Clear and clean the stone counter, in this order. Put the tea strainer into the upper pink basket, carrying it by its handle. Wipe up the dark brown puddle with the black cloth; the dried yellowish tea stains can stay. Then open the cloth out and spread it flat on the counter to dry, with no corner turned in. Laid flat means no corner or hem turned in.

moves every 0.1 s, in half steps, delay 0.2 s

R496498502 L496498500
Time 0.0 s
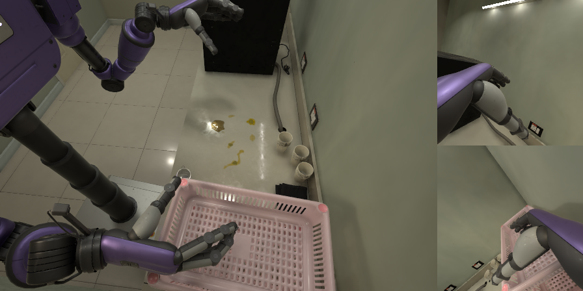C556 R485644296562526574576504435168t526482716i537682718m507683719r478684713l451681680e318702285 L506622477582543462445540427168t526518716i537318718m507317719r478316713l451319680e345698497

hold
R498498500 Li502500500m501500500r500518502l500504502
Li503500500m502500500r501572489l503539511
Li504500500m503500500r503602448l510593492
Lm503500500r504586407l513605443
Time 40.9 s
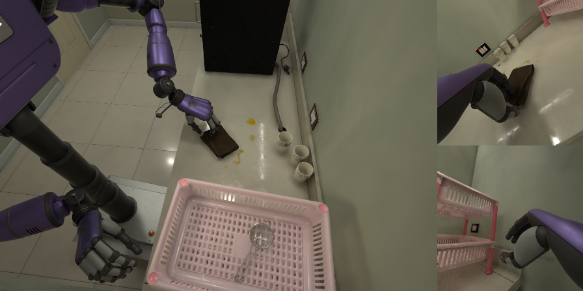C556 R418718274580545460508426433050t526544718i537620720m507620719r478621713l452625691e247691277 L477749441516599497403517518045t526454718i541382720m511382719r483429616l463431604e405625556

hold
L502498500500500502500t500496500i500505500m500504500
L506496501501500506500t500495500
L508494501503500510500t500495500i500506500m500504500
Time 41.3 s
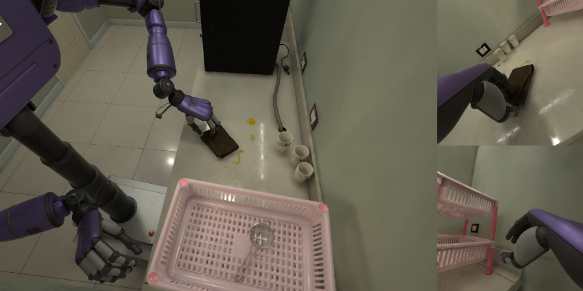C556 R418718274580545460508426433050t526544718i537620720m507620719r478621713l452625691e247691277 L477749441516599497403517518045t526454718i541382720m511382719r483429616l463431604e405625556

L510492499503500514500t500496500i500506500m500504500
L510492499503500516500t500496500i500506500m500504500
L510492499503500514500t500496500i500506500m500504500
L506492499503500512500t500496500i500506500m500504500
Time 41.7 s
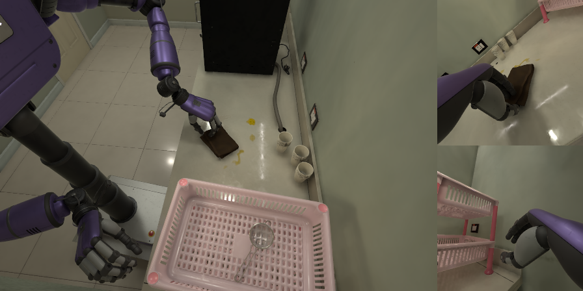C556 R418718274580545460508426433050t526544718i537620720m507620719r478621713l452625691e247691277 L479749441508600499402508518033t526448718i541390720m511388719r483429616l463431604e407623555

L506494499501500508500t500496500i500506500m500504500e532492479
L506496499500500504500t500496500i500506500m500504500
L504498500t500496500i500506499m500504500
L502498500500500498500t500496500i500506499m500504500
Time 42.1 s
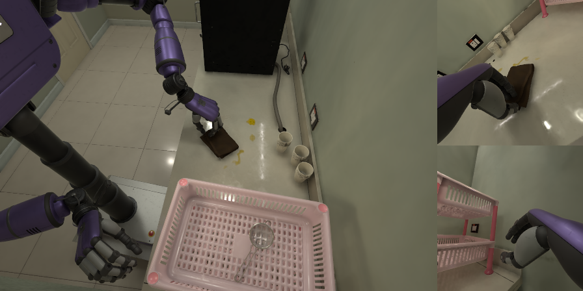C556 R418718274580545460508426433050t526544718i537620720m507620719r478621713l452625691e247691277 L481748440499600500402499519021t527443718i541397720m511393719r483429616l463431604e412620554

L500498500501500494500t499496500i500506500m500505500
L500498498499500492500t499496500m500505500
L502500498499500494500t500495500i500505500m500505500
L502500500499500494500t500495500i500506500m500505500
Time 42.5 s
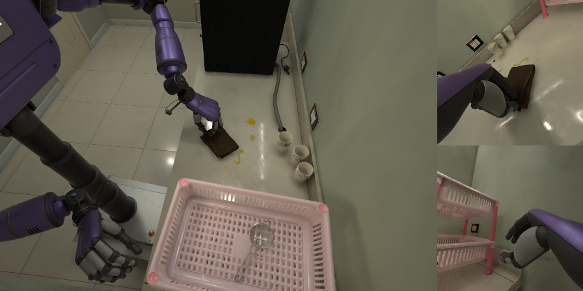C556 R418718274580545460508426433050t526544718i537620720m507620719r478621713l452625691e247691277 L482748440501600500402501519010t526438718i541405720m511398719r483429616l463431604e412620553

L502500500499500494500t500495500i500506500m500505500
Lt500495500m500505500
Lt500494500i500503499m500505500
Lt500493499m500505500
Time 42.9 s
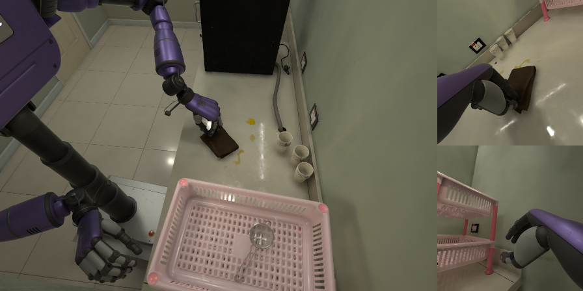C556 R418718274580545460508426433050t526544718i537620720m507620719r478621713l452625691e247691277 L483748440505600499402505519000t526433718i542410720m511405719r483429616l463431604e411621554

Lt500492499m500505500
Lt501492498i499504499m500503499r500500499
Lt502479493i497510497m499509495r500500496l501500497
R498498502t500497500i500502500m500503500r500503500l500502500 L498496500500500498500t504467487i495516494m498515492r500500495l501499495
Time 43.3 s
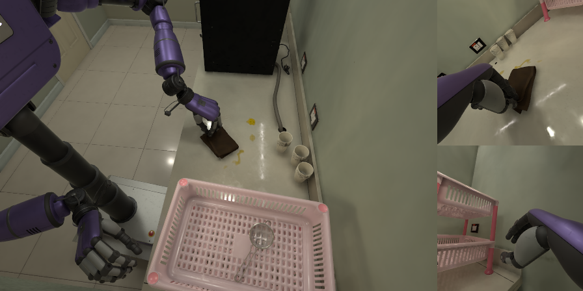C556 R418718274580545460508426433050t526544718i537620720m507620719r478621713l452625691e247691277 L483748440505600499402505519000t525431719i542411720m511408720r483429616l463431604e411622554

R501498510502500502500 L502482500t504463485i495517493m498517491r500500495
R506496521506500504500 L504466500500500496500r500500495l501499496
R509492535509500507500e533516515 L508446499499500494500r500499495l501499496
R514488547511498511500e546520504 L510436499499500492500r500499495l501499496
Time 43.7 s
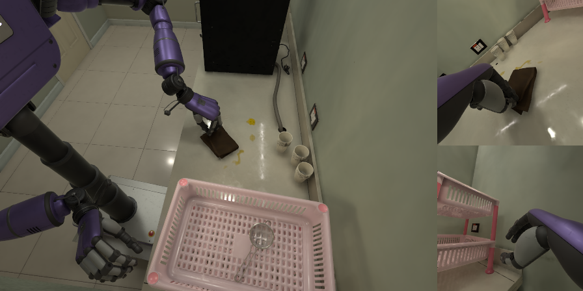C556 R419718276579546460509427433054t526542718i537622720m507623719r478623713l452627691e247691277 L484745439507600499402507518000t524426717i541416719m510409719r483429610l463430599e411621554

R519488560513498513500e562526497 L512430497499500492500r499499495l500499496
R524490568517496515500e577528492 L512430495499500492500r499499495l500499496
R526488572519494516500e585528487 L516424495499498490500r499499495l500499496
R528488573519492514500e589526488 L519416494499498488500r500499496l500499496
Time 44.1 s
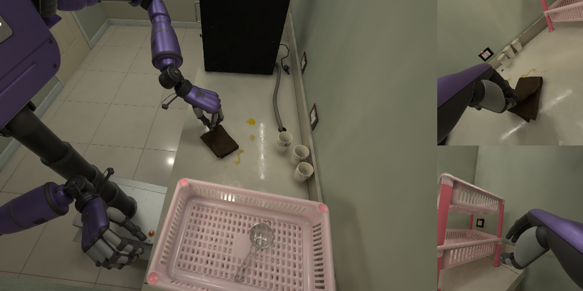C556 R422717287576556465514434426055t526541718i537622720m507623719r478624713l452627691e253694278 L487731439513599497403513518000t524426717i541416719m510409719r483429604l463429594e409617557

R528490573517490513500e576524508 L519410490499498486500r500498497l500499497
R530492571517490511500e557518533 L523406488499496484500
R530492573519488510500e547514542 L523406490499496484500r499497499
R528492573519488510500e545512542 L523406490499496486500r499497499
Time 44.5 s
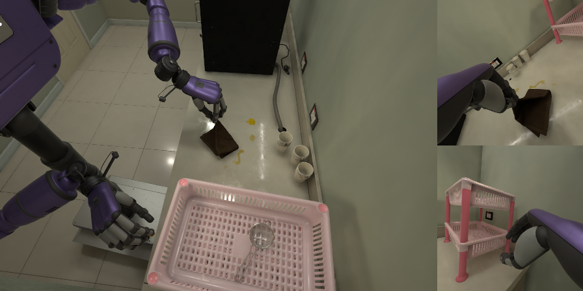C556 R429716303570567476524446419055t526541718i537622720m507623719r478624713l452627691e266698278 L493713437523597496404524516000t524426717i541415719m510409719r483427599l462427590e408612559

R528492569517488508500 L523406488497496486500r499498499
R530492567518486506500 L523406484499496486500e530490482
R532496569518486504500 L521410484499496486500e534486481
R530496569518486504500 L521412484499498488500
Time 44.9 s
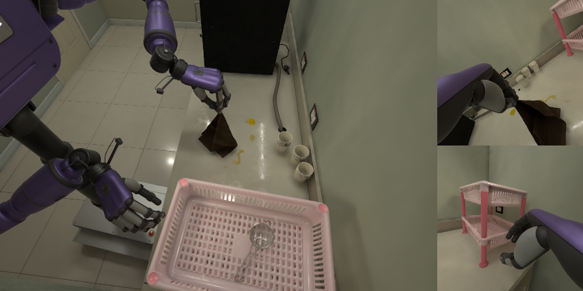C556 R436715319567574491533460415055t526541718i537622720m507623719r478624713l452627691e273700288 L498693434534594496407534512000t524426717i541415719m510409719r482425598l461427589e409609560

R532496567518486502500 L519416486499498490500
R532494567518484500500e553508509 L517420485501498490500
R533496565518484500500e576512476 L515422485501496492500
R535498565518484500500e581510469 L517422483499496492500
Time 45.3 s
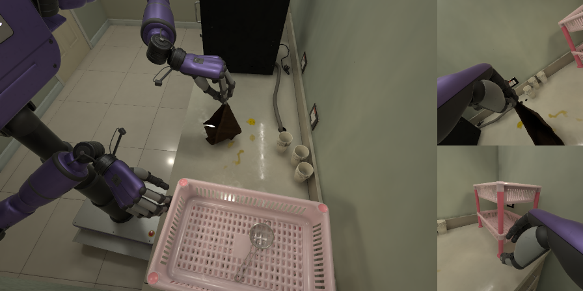C556 R443715335565576507542472414055t526541718i537622720m507623719r478624713l452627691e279701295 L504674431541591495410542510000t524426717i541415719m510409719r482425598l461427589e413605558

R537502563516482497500e568506482 L518422481501498492500
R535502565516482497500e555504493 L517420483501498492500
R533500565518482498500e550502496 L515422483501498494500
R535500563518482496500e551502494 L517420483499498492500
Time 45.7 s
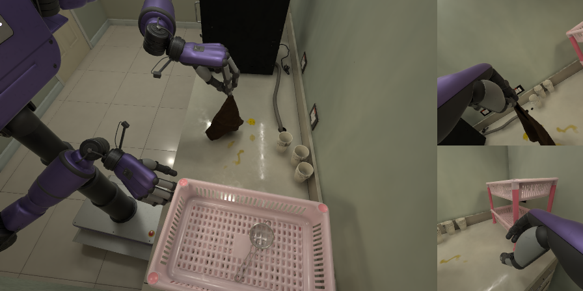C556 R452715350564574523552482416055t526541718i537622720m507623719r478624713l452627691e290703292 L508657428546589496412547508000t524426717i541415719m510409719r482425598l461427589e417602555

R537502561519482494500e551502490 L518422481499498492500
R535504559517482493500 L516424481501498492500
R530500551515484493500 L515422485501496492500
R523502540512486495500 L513426485e537484465
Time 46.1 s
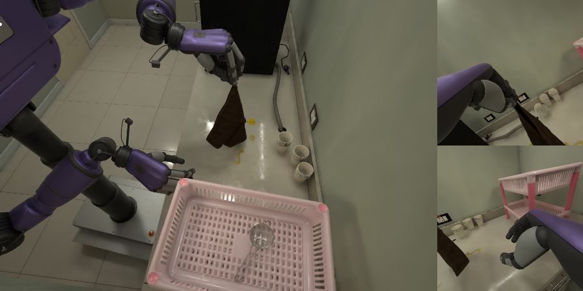C556 R460715366562568540562491422055t526541718i537622720m507623719r478624713l452627691e297703292 L513641424550586497414551506000t524426717i541415719m510409719r482425598l461427589e423598551

R516500527510490495500 L511440487499498494500e531482470
R511500517506494497500 L507458491e524490474
R503500508 L502480496500500496500e515502483
L498492500
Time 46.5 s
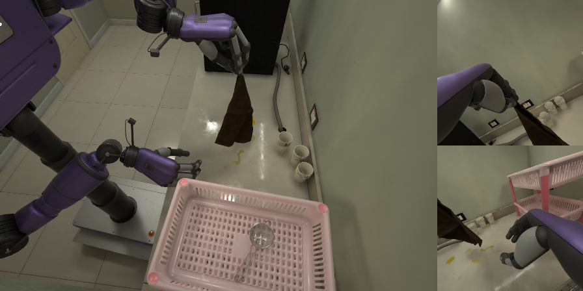C556 R465715375559562551568494427055t526541718i537622720m507623719r478624713l452627691e302703291 L516627421553584498416554504000t524426717i542415719m510409719r482425598l461427589e428594547

hold
hold
hold
hold
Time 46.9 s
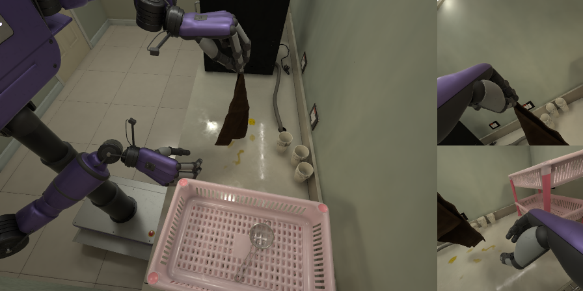C556 R466715375559562552569495427055t526541718i537622720m507623719r478624713l452627691e302703290 L517625421554584498416554504000t524426717i542415719m510409719r482425598l461427589e429593546

hold
hold
hold
L498498500
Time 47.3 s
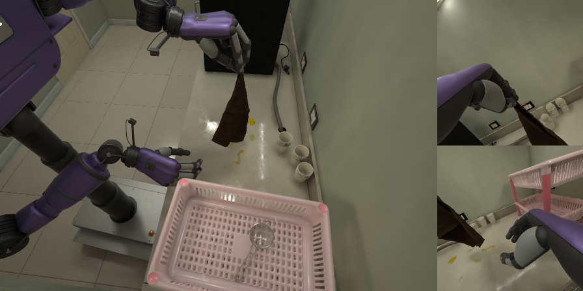C556 R466715375559562552569495427055t526541718i537622720m507623719r478624713l452627691e302703290 L517625421554584498416554504000t524426717i542415719m510409719r482425598l461427589e429593546

hold
hold
hold
hold
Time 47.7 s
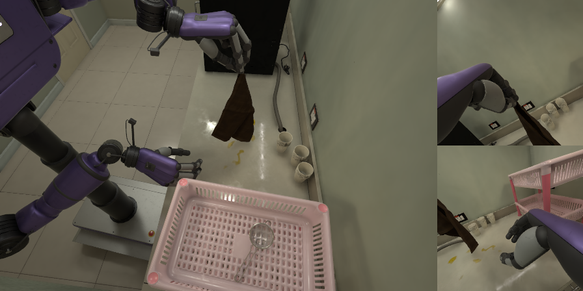C556 R466715375559562552569495427055t526541718i537622720m507623719r478624713l452627691e302703290 L517625421554584498416554504000t524426717i542415719m510409719r482425598l461427589e429593546

hold
hold
hold
hold
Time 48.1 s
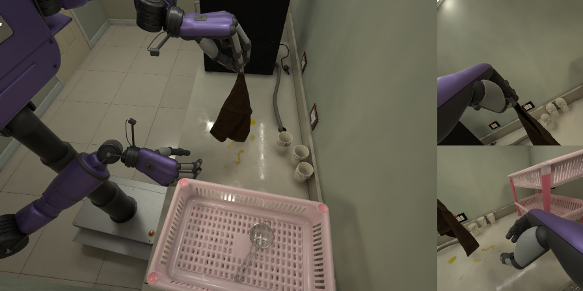C556 R466715375559562552569495427055t526541718i537622720m507623719r478624713l452627691e302703290 L517625421554584498416554504000t524426717i542415719m510409719r482425598l461427589e429593546

hold
hold
hold
hold
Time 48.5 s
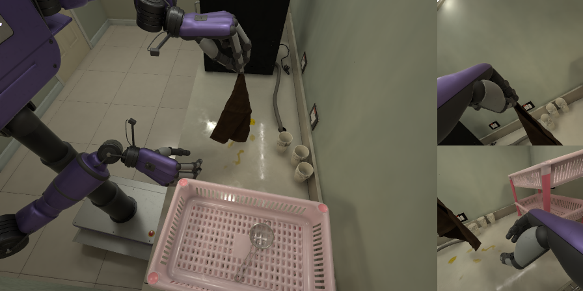C556 R466715375559562552569495427055t526541718i537622720m507623719r478624713l452627691e302703290 L517625421554584498416554504000t524426717i542415719m510409719r482425598l461427589e429593546

hold
hold
hold
hold
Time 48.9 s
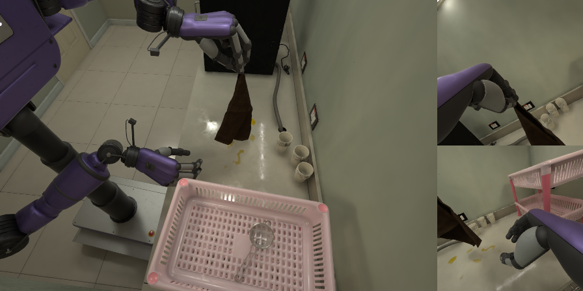C556 R466715375559562552569495427055t526541718i537622720m507623719r478624713l452627691e302703290 L517625421554584498416554504000t524426717i542415719m510409719r482425598l461427589e429593546

hold
hold
hold
hold
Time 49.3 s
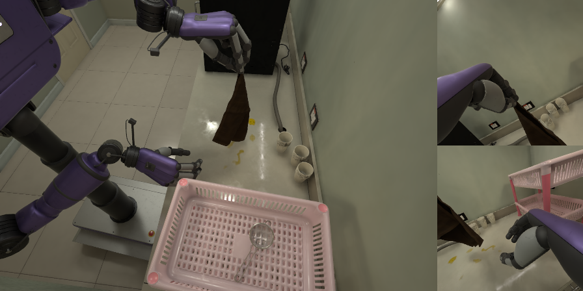C556 R466715375559562552569495427055t526541718i537622720m507623719r478624713l452627691e302703290 L517625421554584498416554504000t524426717i542415719m510409719r482425598l461427589e429593546

hold
hold
hold
hold
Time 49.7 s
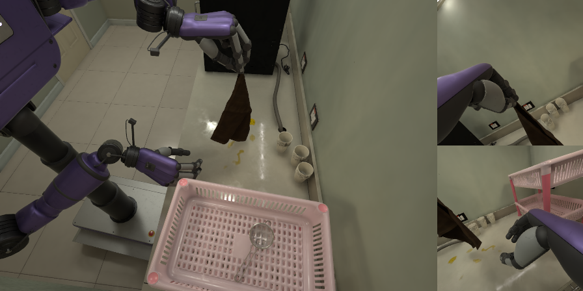C556 R466715375559562552569495427055t526541718i537622720m507623719r478624713l452627691e302703290 L517625421554584498416554504000t524426717i542415719m510409719r482425598l461427589e429593546

hold
hold
hold
hold
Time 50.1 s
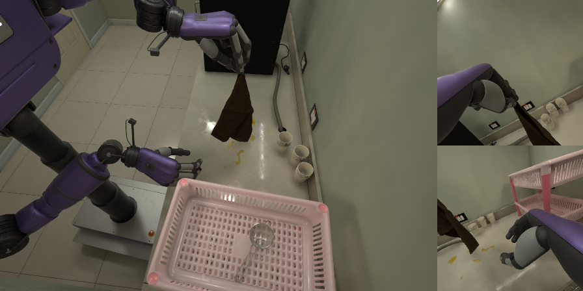C556 R466715375559562552569495427055t526541718i537622720m507623719r478624713l452627691e302703290 L517625421554584498416554504000t524426717i542415719m510409719r482425598l461427589e429593546

hold
hold
hold
hold
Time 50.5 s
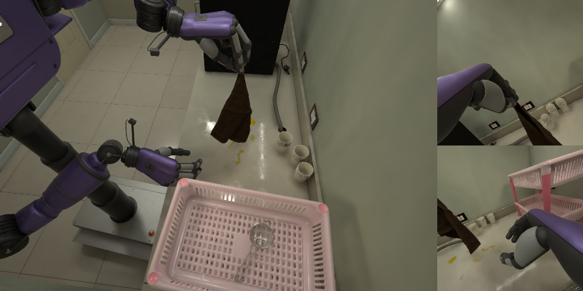C556 R466715375559562552569495427055t526541718i537622720m507623719r478624713l452627691e302703290 L517625421554584498416554504000t524426717i542415719m510409719r482425598l461427589e429593546

hold
hold
hold
hold
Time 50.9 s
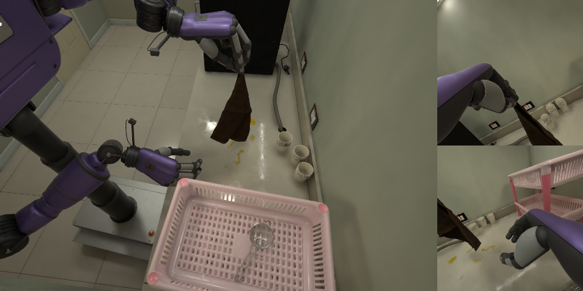C556 R466715375559562552569495427055t526541718i537622720m507623719r478624713l452627691e302703290 L517625421554584498416554504000t524426717i542415719m510409719r482425598l461427589e429593546

hold
hold
hold
hold
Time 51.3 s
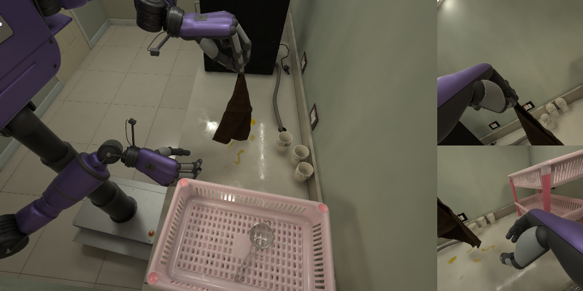C556 R466715375559562552569495427055t526541718i537622720m507623719r478624713l452627691e302703290 L517625421554584498416554504000t524426717i542415719m510409719r482425598l461427589e429593546

hold
hold
hold
hold
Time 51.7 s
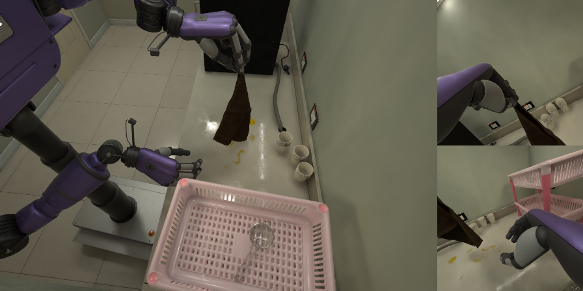C556 R466715375559562552569495427055t526541718i537622720m507623719r478624713l452627691e302703290 L517625421554584498416554504000t524426717i542415719m510409719r482425598l461427589e429593546

hold
hold
hold
hold
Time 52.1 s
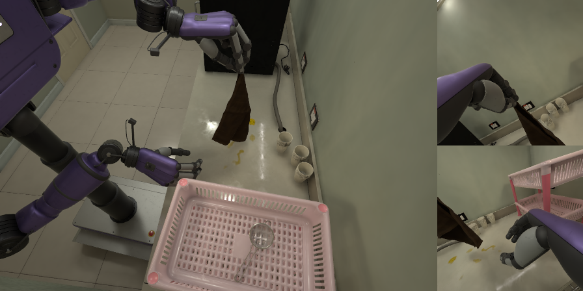C556 R466715375559562552569495427055t526541718i537622720m507623719r478624713l452627691e302703290 L517625421554584498416554504000t524426717i542415719m510409719r482425598l461427589e429593546

hold
hold
hold
hold
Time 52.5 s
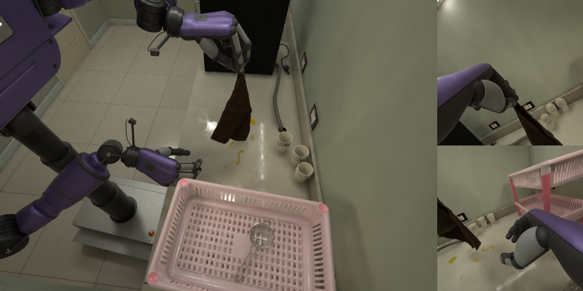C556 R466715375559562552569495427055t526541718i537622720m507623719r478624713l452627691e302703290 L517625421554584498416554504000t524426717i542415719m510409719r482425598l461427589e429593546

hold
hold
hold
hold
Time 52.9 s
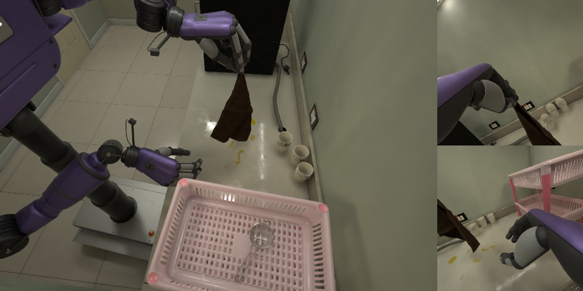C556 R466715375559562552569495427055t526541718i537622720m507623719r478624713l452627691e302703290 L517625421554584498416554504000t524426717i542415719m510409719r482425598l461427589e429593546

hold
hold
hold
hold
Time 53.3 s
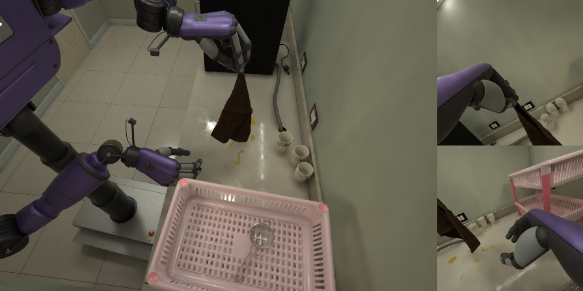C556 R466715375559562552569495427055t526541718i537622720m507623719r478624713l452627691e302703290 L517625421554584498416554504000t524426717i542415719m510409719r482425598l461427589e429593546

hold
hold
hold
hold
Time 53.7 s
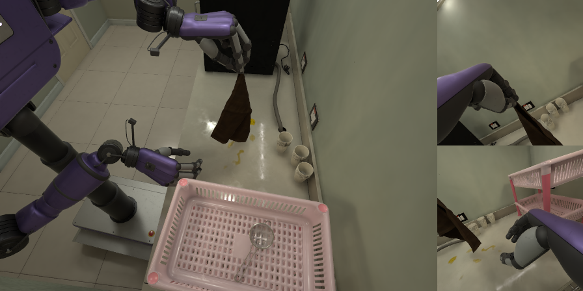C556 R466715375559562552569495427055t526541718i537622720m507623719r478624713l452627691e302703290 L517625421554584498416554504000t524426717i542415719m510409719r482425598l461427589e429593546

hold
hold
hold
hold
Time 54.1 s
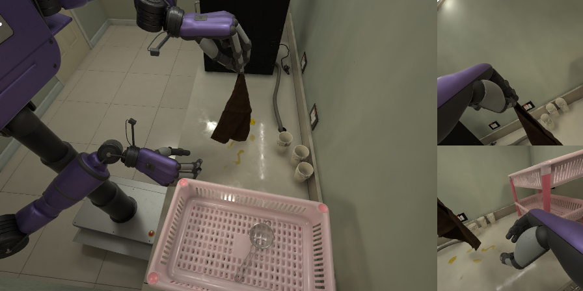C556 R466715375559562552569495427055t526541718i537622720m507623719r478624713l452627691e302703290 L517625421554584498416554504000t524426717i542415719m510409719r482425598l461427589e429593546

hold
hold
hold
hold
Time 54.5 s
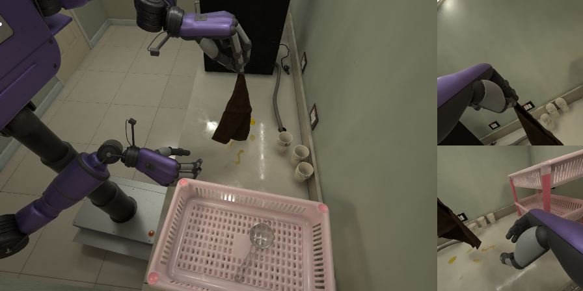C556 R466715375559562552569495427055t526541718i537622720m507623719r478624713l452627691e302703290 L517625421554584498416554504000t524426717i542415719m510409719r482425598l461427589e429593546

hold
hold
hold
hold
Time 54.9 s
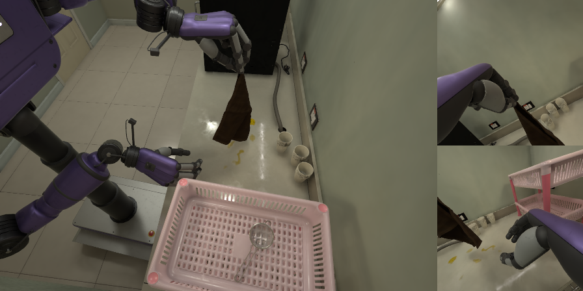C556 R466715375559562552569495427055t526541718i537622720m507623719r478624713l452627691e302703290 L517625421554584498416554504000t524426717i542415719m510409719r482425598l461427589e429593546

R501494512502504498500
R506490527504510494500e523498538
R510484549507518493500e544496548
R513476565509522489500e572492550
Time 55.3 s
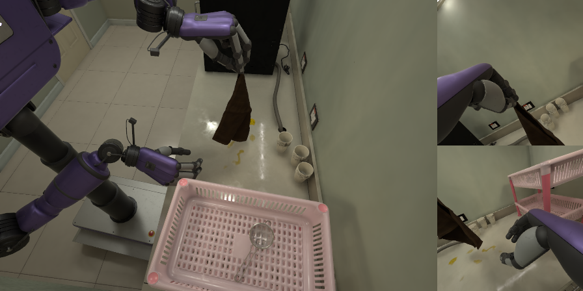C556 R467714376561560551567495426055t526541718i537622720m507623719r478624713l452627691e302703292 L517625420554584498416554504000t524426717i542415719m510409719r482425598l461427589e429593546

R518470576511526487500e598488552
R521470580513528489500e618480554
R528472577513526489500e626472557
R532478569511520491500e620464554
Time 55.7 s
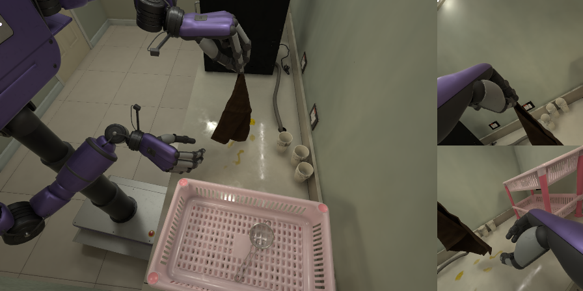C556 R471709389575550543552495415055t526541718i537622720m507623719r478624713l452627691e312702302 L517625421554584498416554504000t524426717i542415719m510409719r482425598l461427589e429593546

R538490551508514495500e607464539
R543500532506508499500e596466522
R547512514504502502500e590470502
R548516504504500502500e585472487
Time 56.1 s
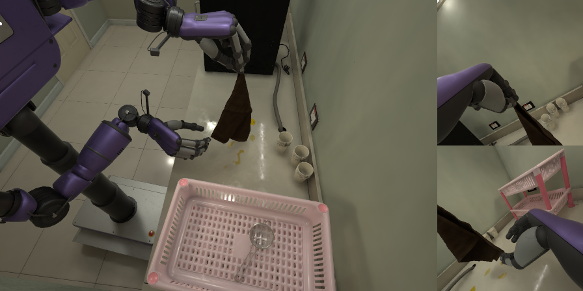C556 R479705401586540531535498406055t526541718i537622720m507623719r478624713l452627691e333696314 L517625421554584498416555504000t524426717i542415719m510409719r482425598l461427589e429593546

R546518500e582470483
R544516498502498502500e578468485
R538514499500498502500e573468486
R530512499e565470489
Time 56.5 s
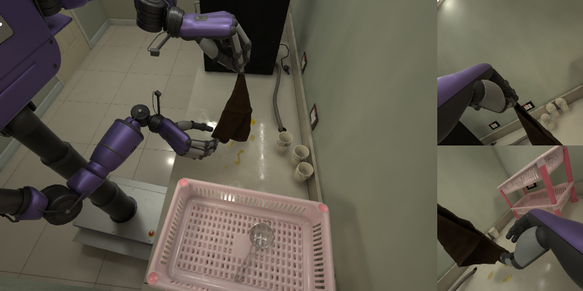C556 R490709402587538530533500406055t526541718i537622720m507623719r478624713l452627691e348690315 L517625421555584498416555504000t524426717i542415719m510409719r482425598l461427589e429593546

R516504499500498504500e543478492
hold
hold
hold
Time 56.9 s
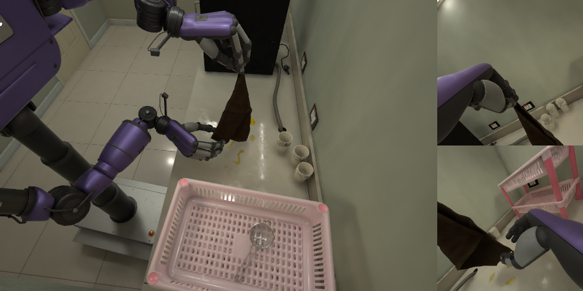C556 R496711402587538530533500406055t526541718i537622720m507623719r478624713l452627691e359685313 L517625421554584498416554504000t524426717i542415719m510409719r482425598l461427589e429593546

hold
hold
hold
hold
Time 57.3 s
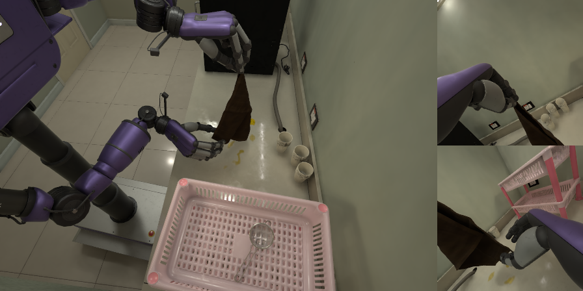C556 R496711402587539531533500406055t526541718i537622720m507623719r478624713l452627691e359685312 L517625421554584498416554504000t524426717i542415719m510409719r482425598l461427589e429593546

hold
hold
hold
hold
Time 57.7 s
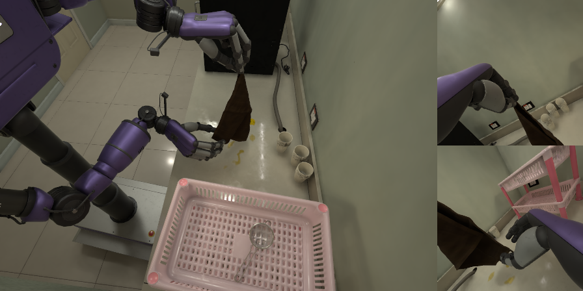C556 R495711402587539531533500406055t526541718i537622720m507623719r478624713l452627691e359685312 L517625421554584498416554504000t524426717i542415719m510409719r482425598l461427589e429593546

R498498500
Rt500506500i500494500m500496500r500495500l500495500
hold
Ri500494500m500496500r500495500l500495500
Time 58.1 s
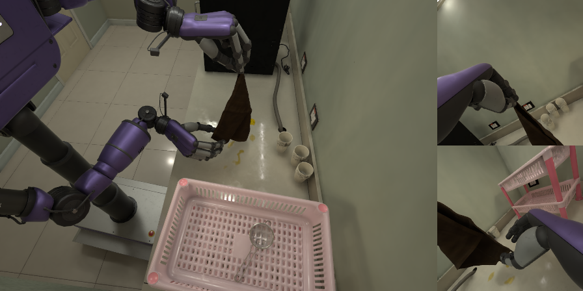C556 R496711402587539531533500406055t526541718i537622720m507623719r478624713l452627691e359685312 L517625421554584498416554504000t524426717i542415719m510409719r482425598l461427589e429593546

Rt500504500i500494500m500496500r500495500l500495500
Rt500504500i500494500m500496500r500495500l500495500
Rt500504500i500494500m500496500r500495500l500495500
Rt500504500i500494500m500496501r500495500l500495500
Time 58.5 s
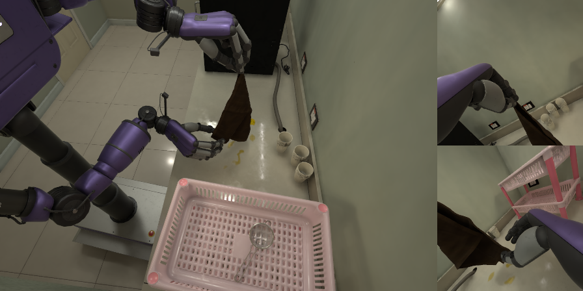C556 R496711402587539531533500406041t526548718i537613720m507617719r478616713l452620691e359685312 L517625421554584498416554504000t524426717i542415719m510409719r482425598l461427589e429593546

Rt500504500i500494500m500496501r500495500l500495500
Rt500504500i500494500m500495500r500495500l500495500
Rt500504500i500494500m500494500r500495500l500495500
Rt500504500i500493500m500494500r500495500l500495500
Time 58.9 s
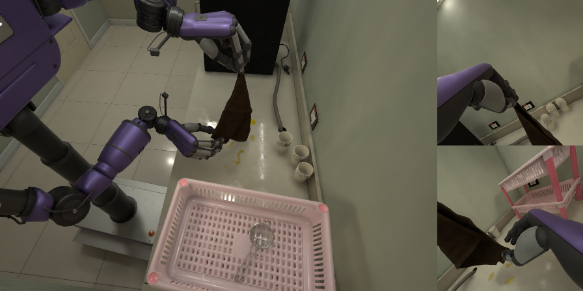C556 R496711402587539531533500406029t526554718i537606720m507612720r478610713l451613691e359685312 L517625421554584498416554504000t524426717i542415719m510409719r482425598l461427589e429593546

Rt500504500i500493500m500495500r500495500l500495500
Rt500504500i500493499m500494499r500495500l500495500
Rt500504500i500493499m500494499r500495500l500495500
Rt500505500m500495500r500495500l500495500
